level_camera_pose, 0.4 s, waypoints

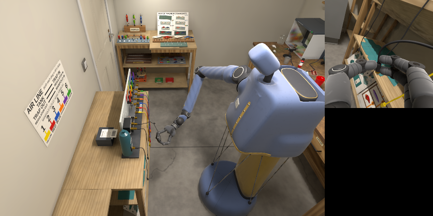R -29 1419 1079, -68 25 -68, -70 -48 52, 4, tips 0 -16 158, 15 9 160, -15 13 160. Base. Camera 2076, 0 69 73, 100 0 0
R493855520432525432430452552004t500500500i500500500m500500500 B500500500

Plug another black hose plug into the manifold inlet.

R497839522460544419420440507000t500517490i500485491m500485492
